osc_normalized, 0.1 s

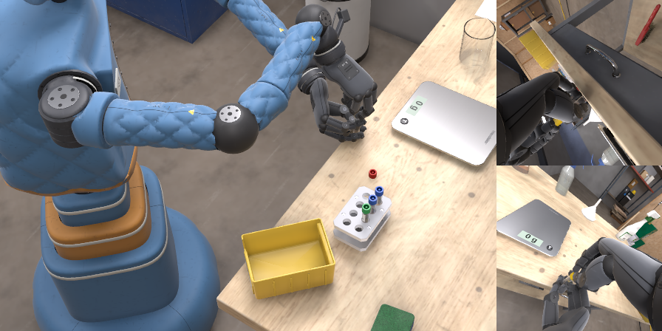R 649 -224 90, 2 0 -100, 58 -81 1, 0, tips 17 42 121, 24 56 123, 6 56 124, -14 42 57. L 657 -224 23, 86 -48 -18, 51 84 18, 0, tips 25 -45 121, 25 -61 123, 6 -32 84, -13 -49 118. Camera 314 -1375 1409, 5 62 -78, 98 -17 -7

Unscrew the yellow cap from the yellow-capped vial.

[-0.001, 0.001, -0.010, 0.000, 0.000, 0.000, 1.00, 0.000, 0.000, 0.000, 0.000, 0.000, 0.000, 0.000, 0.000, 0.000, 0.000, 0.000, 0.000, 0.000, 0.000, 0.000, 0.000, 0.000, 0.000, 1.00, 0.000, 0.000, 0.000, 0.000, 0.000, 0.000, 0.000, 0.000, 0.000, 0.000, 0.000, 0.000]
